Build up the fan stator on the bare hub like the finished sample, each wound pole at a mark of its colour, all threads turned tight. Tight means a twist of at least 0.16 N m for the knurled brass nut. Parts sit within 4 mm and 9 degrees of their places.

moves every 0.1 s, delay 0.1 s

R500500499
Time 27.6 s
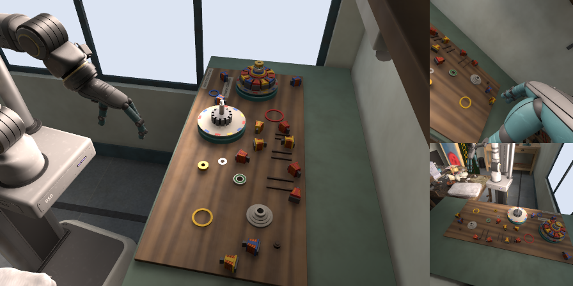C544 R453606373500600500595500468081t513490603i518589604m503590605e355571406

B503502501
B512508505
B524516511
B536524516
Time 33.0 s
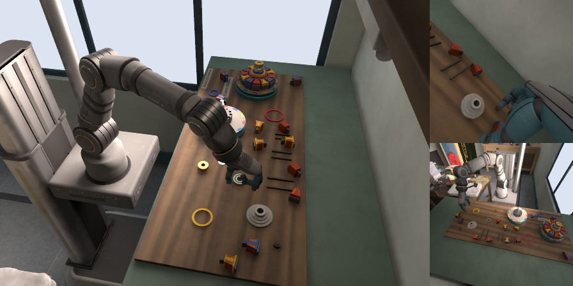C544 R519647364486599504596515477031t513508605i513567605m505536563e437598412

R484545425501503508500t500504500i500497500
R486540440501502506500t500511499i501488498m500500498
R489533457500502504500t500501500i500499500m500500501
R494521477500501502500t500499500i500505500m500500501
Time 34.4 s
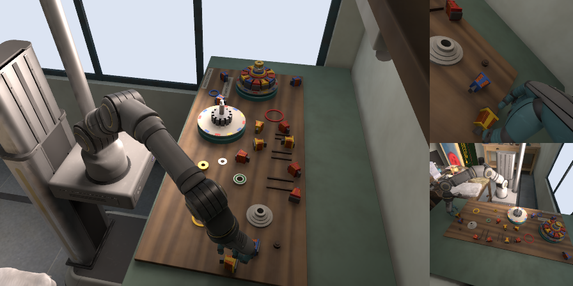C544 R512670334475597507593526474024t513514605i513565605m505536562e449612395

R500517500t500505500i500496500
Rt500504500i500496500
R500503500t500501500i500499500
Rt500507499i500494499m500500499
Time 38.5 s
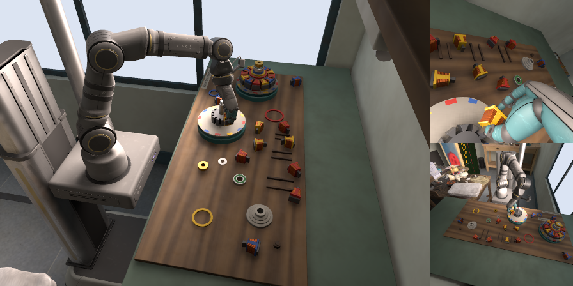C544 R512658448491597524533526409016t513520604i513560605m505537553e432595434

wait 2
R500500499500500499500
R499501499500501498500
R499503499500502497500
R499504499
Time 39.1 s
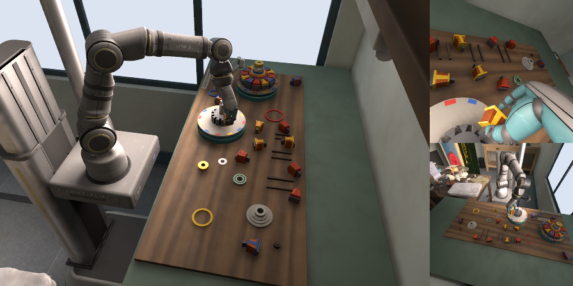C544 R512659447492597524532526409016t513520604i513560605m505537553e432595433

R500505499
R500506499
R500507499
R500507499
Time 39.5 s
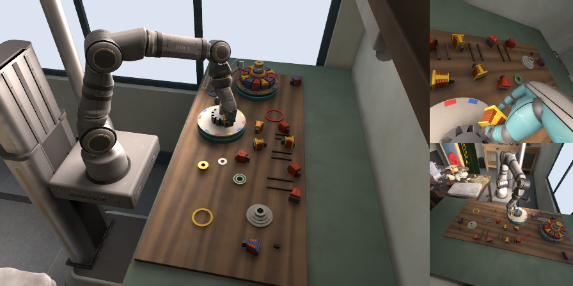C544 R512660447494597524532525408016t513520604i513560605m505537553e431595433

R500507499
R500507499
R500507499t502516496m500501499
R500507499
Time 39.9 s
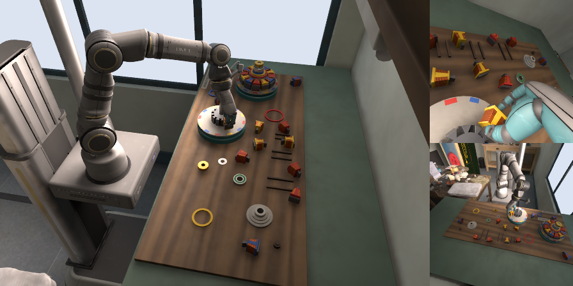C544 R512663447494597524532525408016t513520604i513560605m505537553e431595433

R500505499
hold
hold
hold
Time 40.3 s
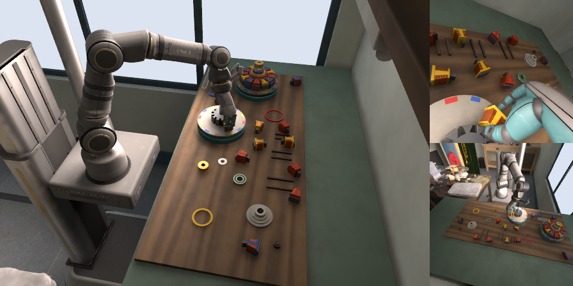C544 R512665447494597524532525408017t513520604i513560605m505538552e432595434

R501501500t501512497i501487497
Rt500504499i500496499
Rt500499500i500501500
R500498499t500499500i500501500
R500486497t500498500i500502500
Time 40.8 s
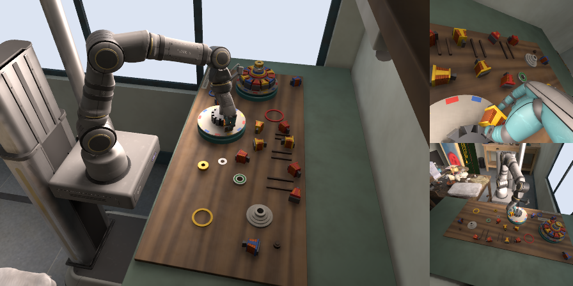C544 R512665448494597524532525408019t513519604i513562605m505538552e432595434

R502472493500498500500t501500500i501500500
R509464475499494500500t500497500i500503500
R517466454499489500500t500495500i500503500m500499504
R525478434498484500500m500498506
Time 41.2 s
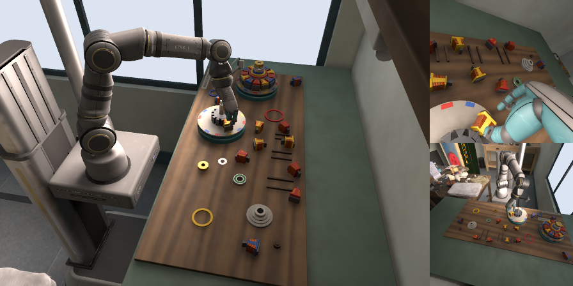C544 R513657444493597524535525409022t513517604i513563605m505538553e431594433

R529490422499481500500m500498506
R530499417498480500500m500500506
R530504414498479500500m500500504
R527505413498478499500
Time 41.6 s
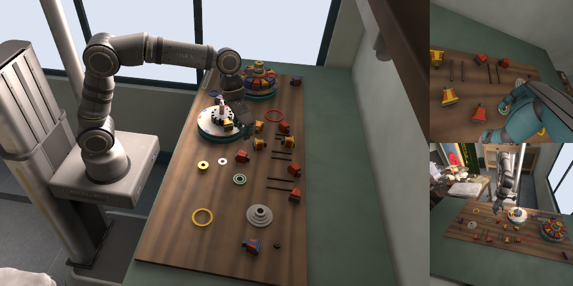C544 R522654421489597521552524418025t513513604i513565605m505536560e433595429

R523506412499477500500
R517506411499477500500m500500501
R511506410499476500500
R505505409499476500500
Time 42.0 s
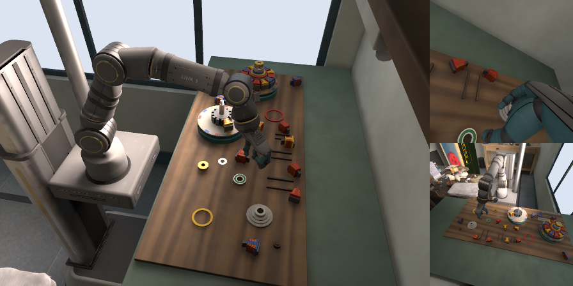C544 R529655393484597517570523433025t513513604i513565605m505536562e440598423

R499506409500475501500
R494506410500475501500
R492507413501475502500
R491512425501478501500
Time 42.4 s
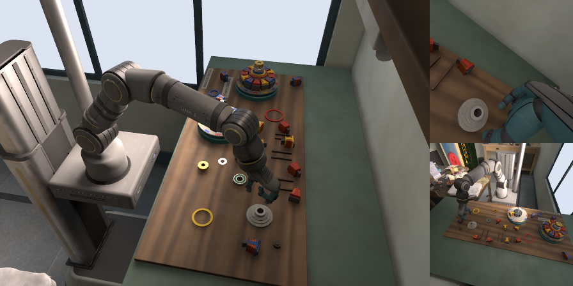C544 R529657364479597512585524454025t513513604i513565605m505536562e448604411

R492518441501483501500
R495524462500489501500
R497525480
R499519492500497500500
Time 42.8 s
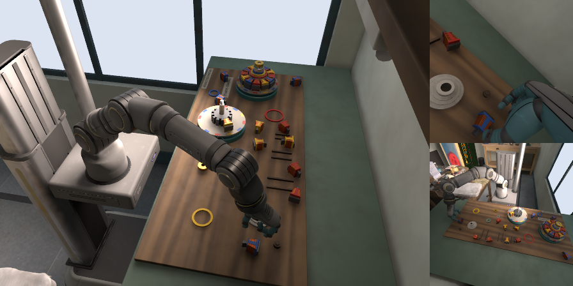C544 R527663346475597508592526470025t513513604i513565605m505536562e452614397

hold
hold
hold
hold
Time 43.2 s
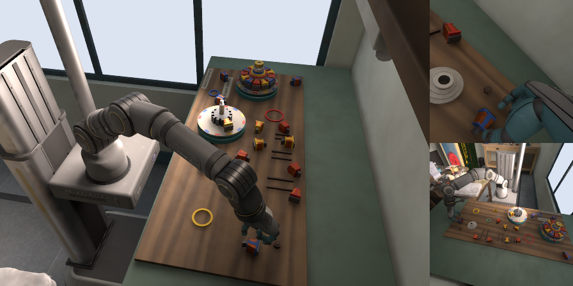C544 R526667344475597508592526472025t513513604i513565605m505536562e453615395

hold
hold
hold
R500500501
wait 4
R500509500
R500518500t500503500i500497500
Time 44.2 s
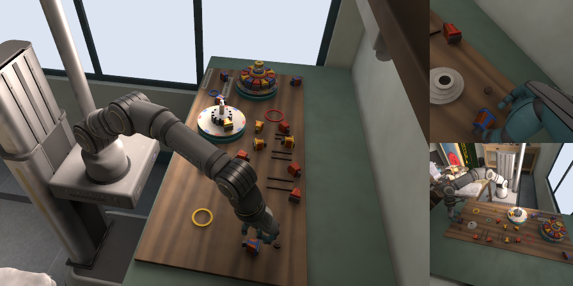C544 R527667345475597508592526472025t513513604i513565605m505536562e453615395

R500525500t500505500i500495500
R500525500
R500518500499500500500t500505500i500495500
Rt500504500i500495500
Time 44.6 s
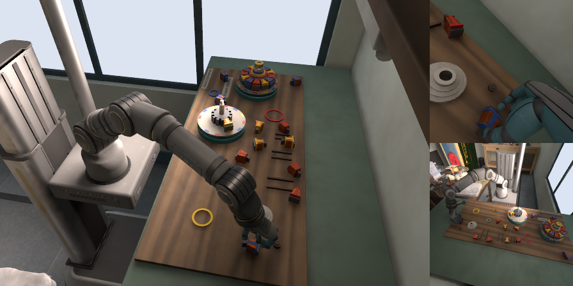C544 R527673345475597508592526472020t513517604i513561605m505536562e453615395

Rt500501500i500499500
Rt500507499i500494499m500500499
Rt500513497i501488497m500500497
Rt501517496i502485496
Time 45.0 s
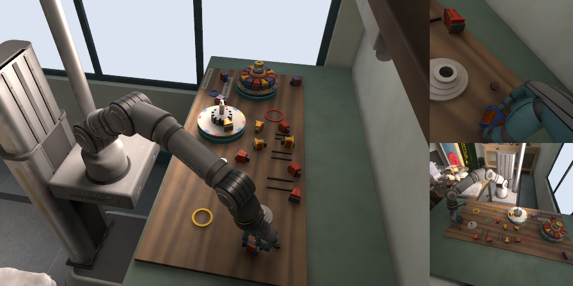C544 R527675345475597507592526471018t513517605i513559605m505536562e453615396

Rm500500497
R499499500t501517496i502484496m500500497
R500488500
R500476504500501500500m500500497
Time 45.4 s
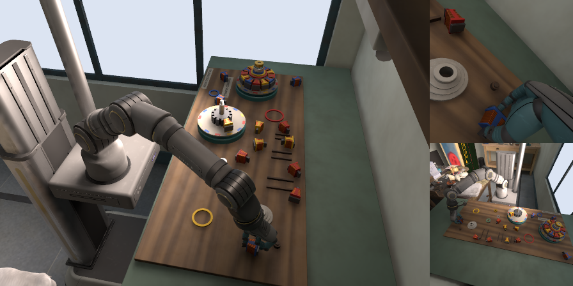C544 R526675345475597507592526471017t513518604i513559605m505536558e453615396

R500466521499507499500t501517496
R499465543498514498500
R499471564497521498500m500500498
R498480576496524497500
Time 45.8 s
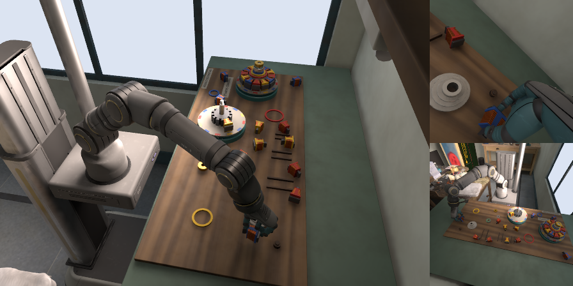C544 R527666352477597508590524463016t513519605i513559605m505536555e451610400

R497486582496527497500
R495489583496529496500i502484495m500501498
R492490584497533496500
R488490583498536496500
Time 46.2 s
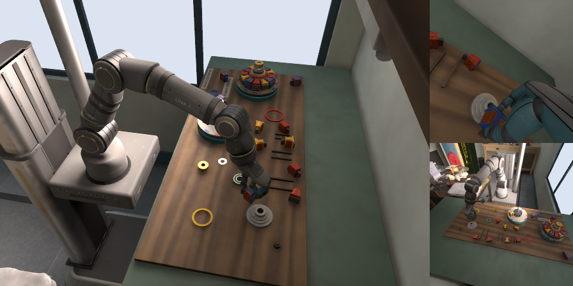C544 R526661378483598509576519438017t513519605i513559605m505537553e442599417

R482491582498541496500
R477491579499545496500
R472492575500548497500
R469492572501550497500
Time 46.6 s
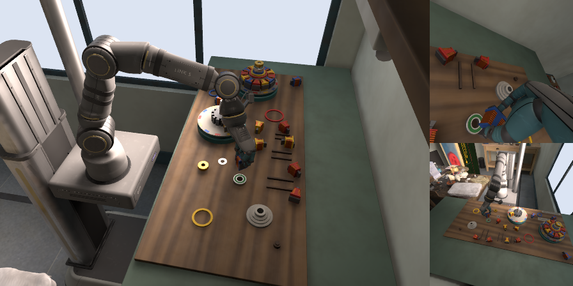C544 R520659404493599513543515411017t513519605i512558605m505538553e434595427

R466492570502550498500
R465492569503551498500
R465493568505551498500
R466494567507550499500
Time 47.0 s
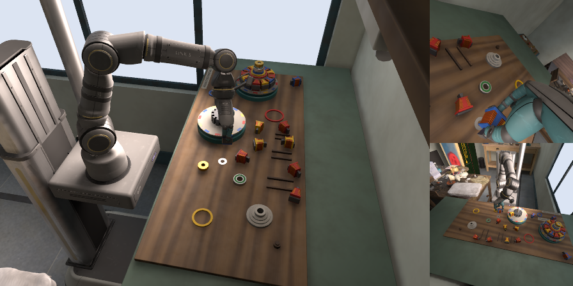C544 R510656426505599516492516402017t513519605i512558605m505538553e431594431

R468495563508546500500
R471497556508540500500
R479505540507529501500
R488513525505518501500
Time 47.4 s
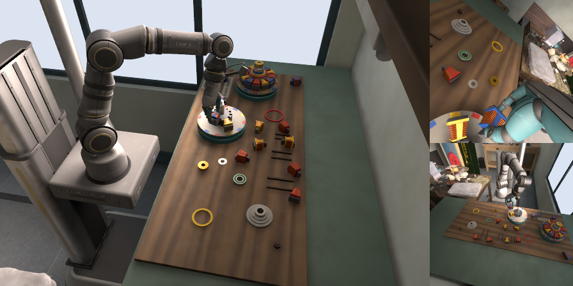C544 R501655446515597518447524419017t513519605i512558605m505538553e431595434

R495513512503509501500
hold
hold
R500500499
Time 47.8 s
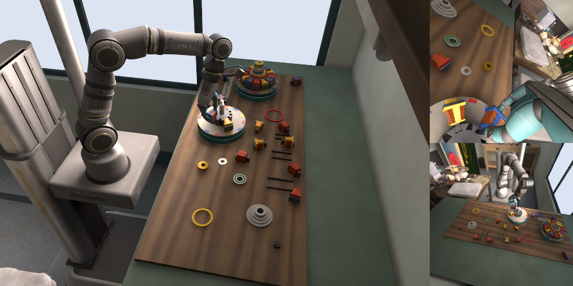C544 R498658450517597519438525426017t513519605i512558605m505538553e432595436

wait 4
R500500498
hold
hold
hold
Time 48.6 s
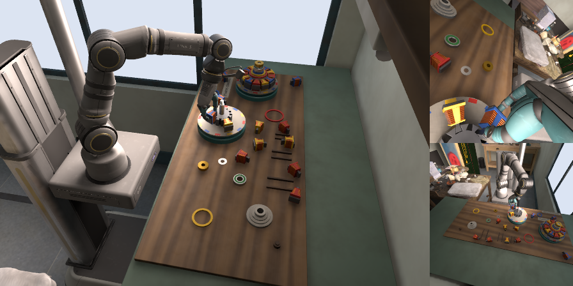C544 R498659450516597520438526426017t513519605i512558605m505538553e432595436

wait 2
R500500498498499498500
R500502498
R500504498498499498500
R501506499
R501507499
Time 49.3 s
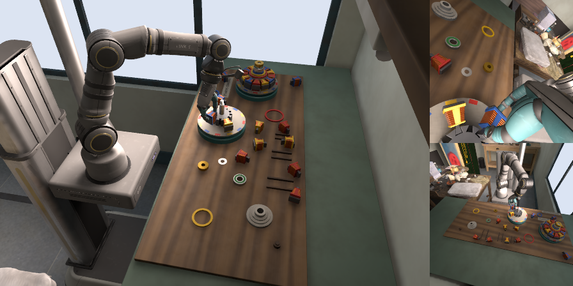C544 R498659450518597518439525425017t513519605i512558605m505538553e432595435

R500507499
R500507499
R500506499
R500506499
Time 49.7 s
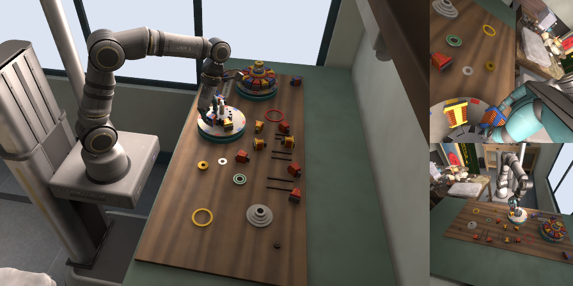C544 R498662450518597518439525425017t513519605i512558605m505538553e432595436

R500506499
R500507499
R500506499
hold
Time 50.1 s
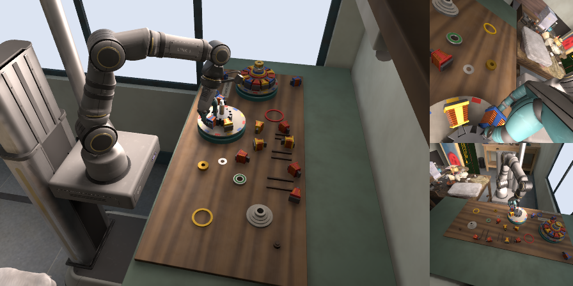C544 R498664450518597518439525425017t513519605i512558605m505538553e432595436

hold
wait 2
R500500499t500509498i501492498
Rt500501500i500499500
R500501499t500499500i500501500
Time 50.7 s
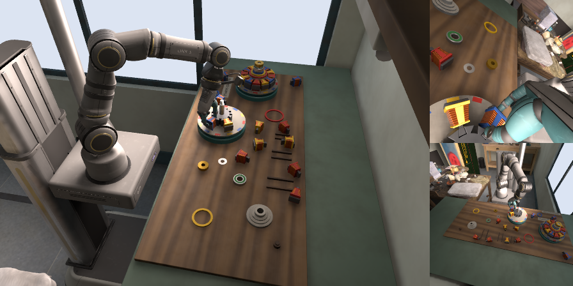C544 R498665450518597518439525425017t513518605i512559605m505538553e432595436

R501498499t500498500i500501500
R502488498t500498500i500502500
R505476494t500501500i500499500
R517472480499498498500t500495500i500504500m500500502
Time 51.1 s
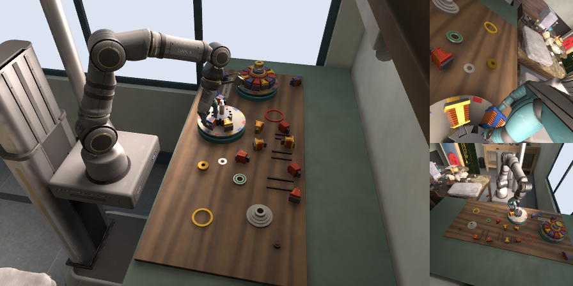C544 R499665450518597518439525425021t513516605i512561605m505538553e432595436

R531476464498497496500t500496500m500499505
R544487450497496494500m500498506
R551496442496495493500t500499500m500499506
R554503439496495492500m500500505
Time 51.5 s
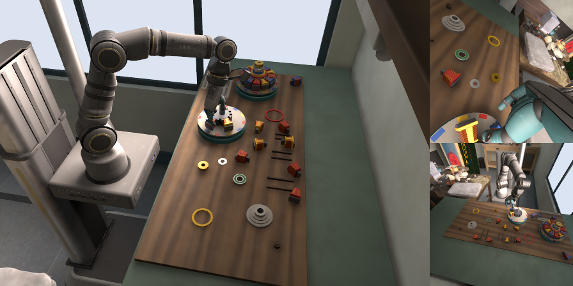C544 R506657441521596517442526423025t512513605i512565605m505536557e435596435

R556505437496495492500
R556506437496495492500
R556506436496495492500
R556507437495495492500m500500501
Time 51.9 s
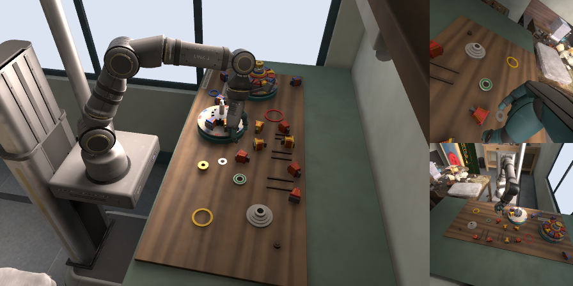C544 R524658422527595514448527419026t512512605i512565605m505536562e444600434

R556507437495495492500
R556507437495495492500
R555507438495495492500
R552508442496495493500
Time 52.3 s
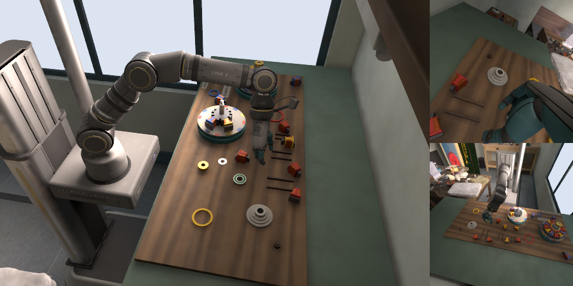C544 R541660402534593511454527415026t512512605i512565605m505536562e457609430

R545510449496495493500
R532515464
R519519478
R509516491
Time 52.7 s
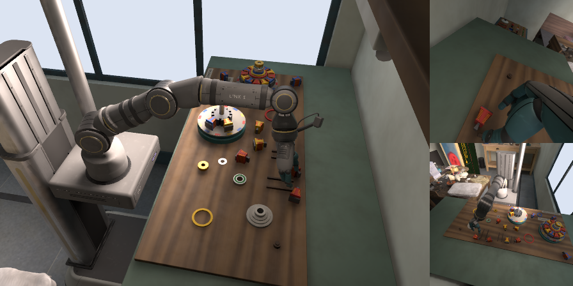C544 R556663386539591509460526412026t512512605i512565605m505536562e470625421

hold
hold
hold
hold
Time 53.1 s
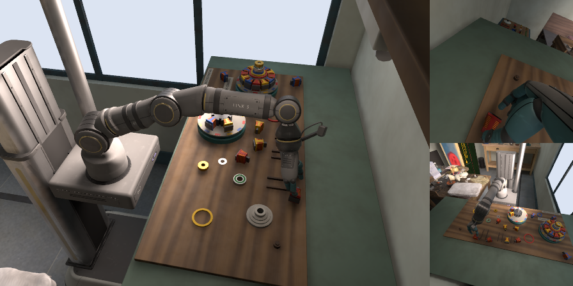C544 R559667383541591509461526411026t512512605i512565605m505536562e471628419

hold
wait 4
R499509500
R499518500t500503500i500497500
R499525500t500505500i500494500
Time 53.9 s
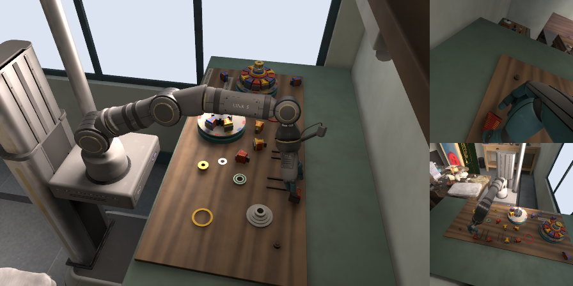C544 R559668383541591509461526411025t512512605i512565605m505536562e471628419

R499524500t500506500
R499517499t500505500i500494500
Rt500505500i500494500
Rt500501500i501498500
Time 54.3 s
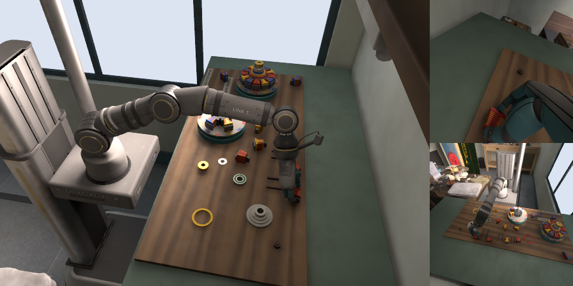C544 R558675383541591509461526411018t513517605i512560606m505536562e470627421

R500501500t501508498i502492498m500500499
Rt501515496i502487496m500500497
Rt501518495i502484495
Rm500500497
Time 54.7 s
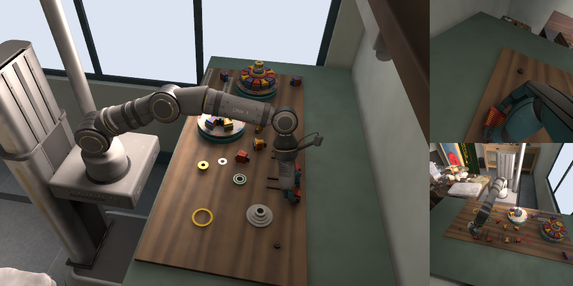C544 R558675383541591509461526412017t513518604i513558605m505536561e470626421

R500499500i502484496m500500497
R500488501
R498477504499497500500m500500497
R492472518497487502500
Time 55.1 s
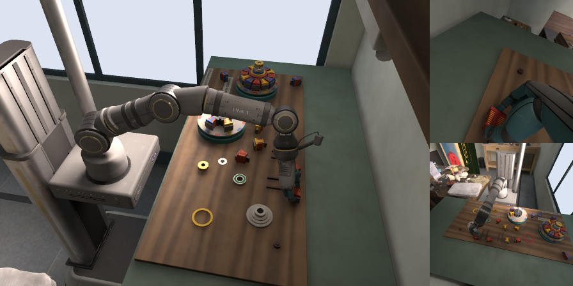C544 R558674384541591509461526411016t513519604i513559605m505536557e470627421

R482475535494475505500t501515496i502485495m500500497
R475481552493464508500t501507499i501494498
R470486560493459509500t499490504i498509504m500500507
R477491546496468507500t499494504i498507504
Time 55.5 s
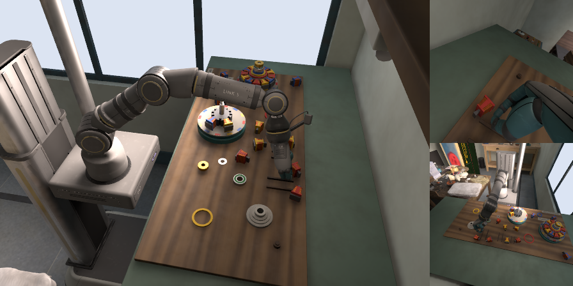C544 R553666395533593513485519403000t514534601i515544602m506536554e463616426

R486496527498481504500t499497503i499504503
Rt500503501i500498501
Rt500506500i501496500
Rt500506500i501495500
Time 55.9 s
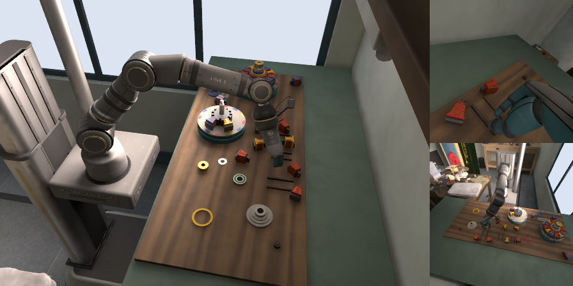C544 R548665404525595517506516401000t513529605i513549606m506536562e454607430

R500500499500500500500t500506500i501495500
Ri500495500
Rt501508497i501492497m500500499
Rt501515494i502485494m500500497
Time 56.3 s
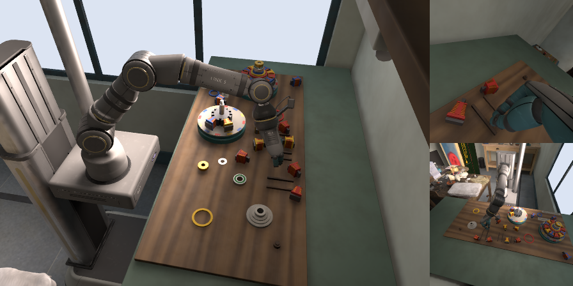C544 R548665404525595517506516401000t513534605i514544606m506536562e454607430

Rt500506498i501495498
Rm500500497
R502498496500503499500t500501499i498499499m500500499
R505497491500508497500t500490500i498509501m500500501
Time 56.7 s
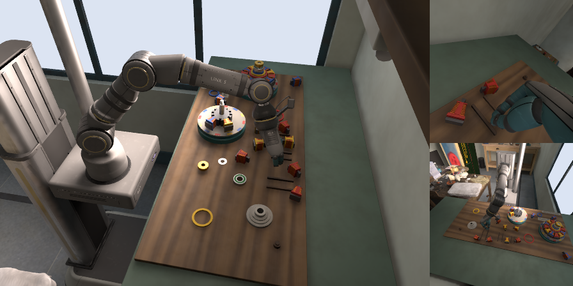C544 R548665404525595517506516401000t512535605i515544605m506536559e454607430

R509497482500516494500t500480500i498519501m500500503
R514499474501523491500t500478500i499521500m500500504
R517500469501528489500m500500502
R518502467502529489500
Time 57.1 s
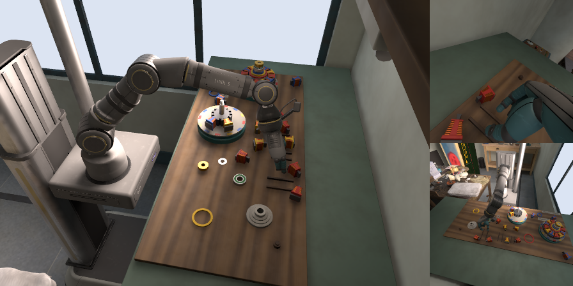C544 R551664399534593512490516402020t512517605i513562606m506536562e457609430

R516502469503527489500
R514503472503523489500
R511504478503518491500t501500500i500499500
R508505484502513493500i500499500
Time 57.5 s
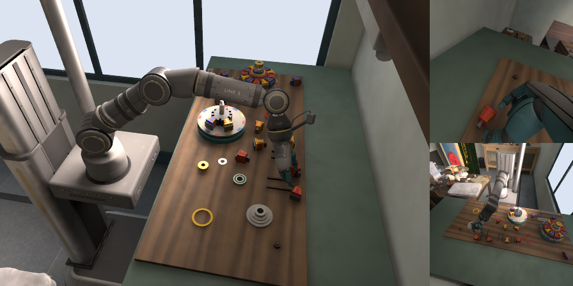C544 R557665389547588503465522409027t512512604i513566606m506536562e464617427

R505505490501508496500
R503505493501505497500
R502503496501503498500
hold
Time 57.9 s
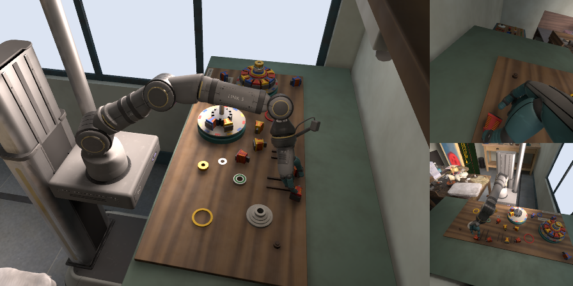C544 R559666385552586500457525413026t513512604i513566606m506536562e467621426

R501501499
hold
hold
hold
R499509499
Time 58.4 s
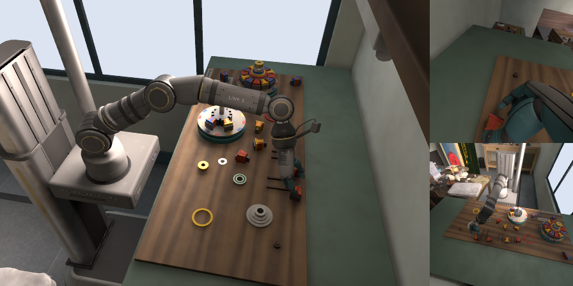C544 R559667385552585500457526414026t513512604i513566606m506536562e467621425

R499518500t500503500i500497500
R499525500t500505500i500494500
R500525500
R500517500t500504500i500494500
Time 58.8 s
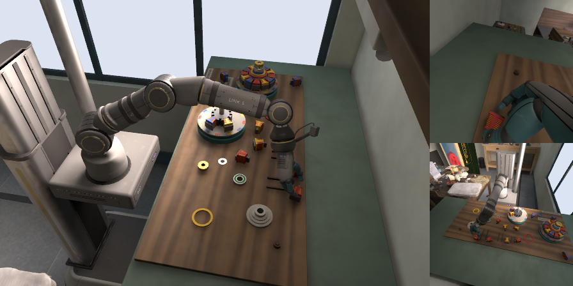C544 R559671385552585500457526414023t513514604i513563606m506536562e468621426

R500509499t500504500i500499500
Rt499500500i500498499
Rt500507499i501492498m500500499
Rt501513497i502486496m500500497
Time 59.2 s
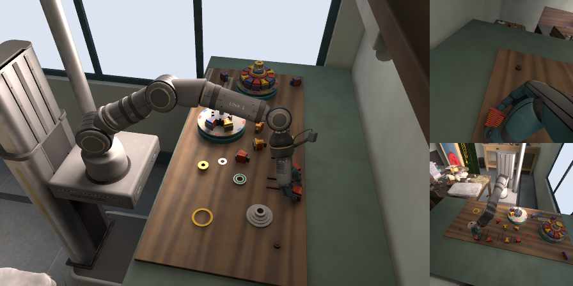C544 R559675385552585500457526414019t513517605i513560606m506536562e468622426

Rt501517496i502484496
Rm500500497
R500499500m500500497
R500488500499500500500
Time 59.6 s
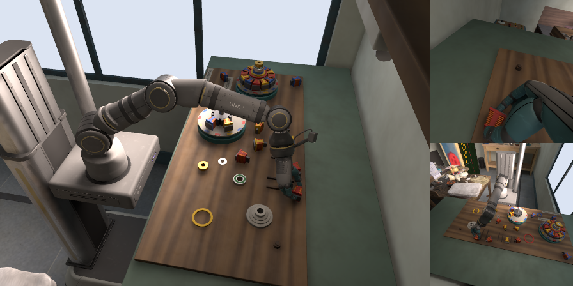C544 R559675385552585500457526414017t513517604i513558605m506536559e468622426

R498476504499497501500m500500497
R490471519496486505500
R481474536494474509500
R473481551493463512500m500500498
